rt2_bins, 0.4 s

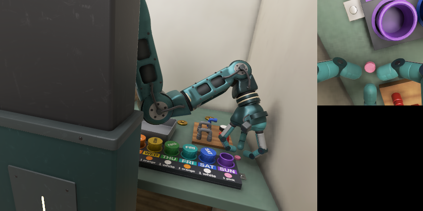R 190 -355 22, 0 1 -100, 71 70 1, 23, tips 0 -22 135, 16 9 134, -16 9 134. Base. Camera -356 -202 317, 93 19 -31, 23 -97 9

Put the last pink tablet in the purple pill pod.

0 128 127 122 127 127 127 208 128 130 129 129 129 128 128 128 129 128 128 128
